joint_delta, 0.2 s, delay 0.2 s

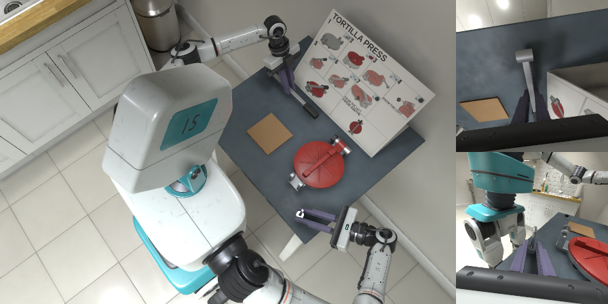R joints 47 58 -74 81 -40 86 -114, 325 -186 30, -46 82 -35, 87 49 0, 22. L joints 65 30 -57 56 -95 84 -70, 599 193 33, 2 -42 -91, 100 3 0, 13. Torso joints 393. Base. Camera 17 -288 1241, 19 32 -93, 80 -60 -4

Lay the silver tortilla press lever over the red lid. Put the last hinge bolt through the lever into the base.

R532526490540520499528478 L523507505516508527519487 B500500500
